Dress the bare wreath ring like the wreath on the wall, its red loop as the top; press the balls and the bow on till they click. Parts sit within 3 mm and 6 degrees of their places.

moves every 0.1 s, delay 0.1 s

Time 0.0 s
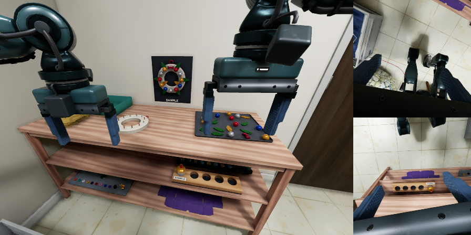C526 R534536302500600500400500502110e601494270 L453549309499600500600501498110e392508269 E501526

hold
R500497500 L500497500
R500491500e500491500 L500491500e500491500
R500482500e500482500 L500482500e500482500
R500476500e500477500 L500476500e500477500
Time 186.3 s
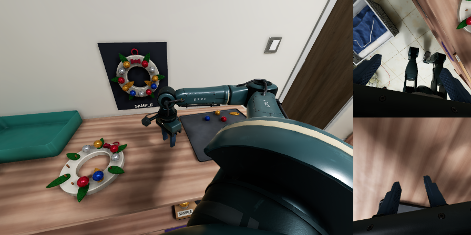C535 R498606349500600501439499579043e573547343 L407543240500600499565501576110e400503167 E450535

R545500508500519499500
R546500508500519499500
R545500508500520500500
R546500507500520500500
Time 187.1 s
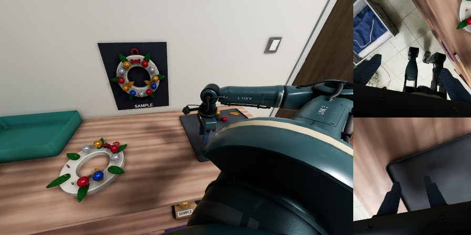C535 R537605355500600500493500600043e601539318 L407543240500600500565501576110e400503167 E450535

R546500507500520500500
R546500507500520500500e513496473
R545500506500520500500e511499475
R546500506500520500500e509499477
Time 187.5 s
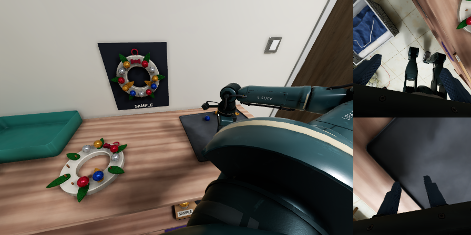C535 R556606358500600500523500597043e607536305 L407544240500600500565501576110e400503167 E450535

R546500506500519499500
R546500506500519499500
R545500505500520500500
R546500505500520500500
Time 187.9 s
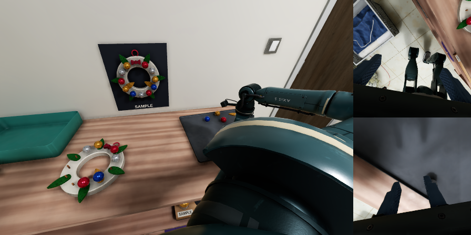C535 R573607360500600500546500589043e611536296 L407545240500600499565501576110e400503167 E450535

R546500505500520500500e503502489
R546500506500520499500e502503493
R546500506500520499500e501503496
R545500505500520500500
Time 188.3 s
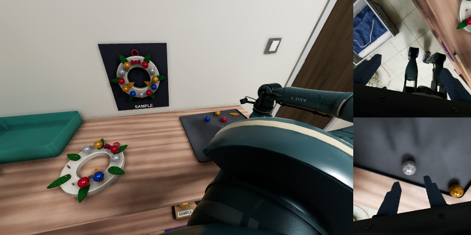C535 R595607362500600500573500569043e612536291 L407545240500600500565501576110e400503167 E450535

R545501505500520500500
R545504505500519500500
R544507505500519499500
R536512504501518499500
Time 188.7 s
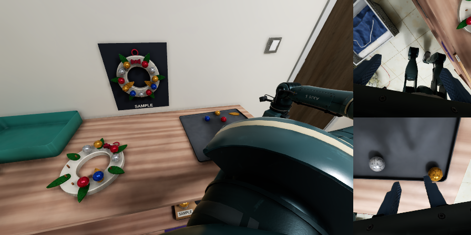C535 R614607364499600500589501545043e612536292 L407544240500600500565501576110e400503167 E450535

R528515503501516499500
R516515502500512500500e499509505
R507513501500508500500e500509505
R502508501500504499500
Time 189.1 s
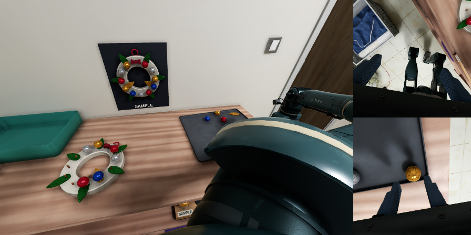C535 R626612366500600500597500523043e611539295 L407544240500600500565501576110e400503167 E450535

R501503500500502499500
R500500500
hold
R500502500500500500496
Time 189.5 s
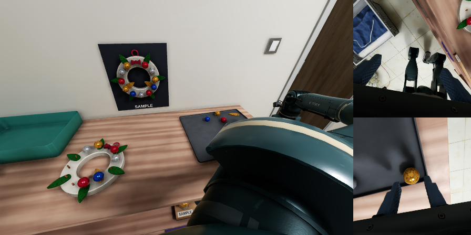C535 R627615366500600500598500519043e611541295 L407545240500600499565501576110e400503167 E450535

R499515500
R498527501
R499527501
R500519500
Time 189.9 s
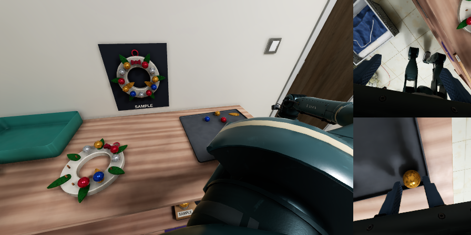C535 R627621366500600500598500519039e611543297 L407545240500600499565501576110e400503167 E450535

R500510500
hold
R500500500
R500499499500500500487
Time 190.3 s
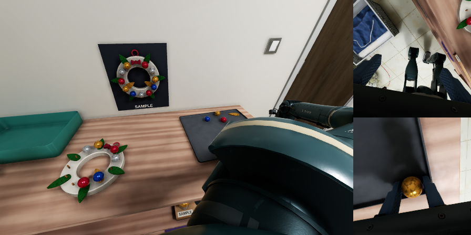C535 R626626366500600500598500519039e611545298 L407545240500600500565501576110e400503167 E450535

hold
R500500500
hold
hold
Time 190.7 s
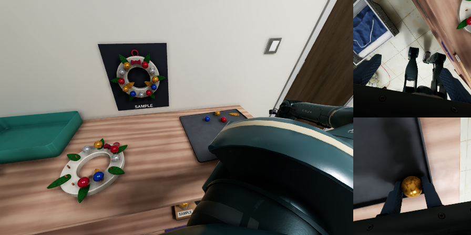C535 R627626366500600500598500519035e611544298 L407545240500600499565501576110e400503167 E450535

hold
R500490500
R499479500e502495494
R497469499
R492465499500501500500
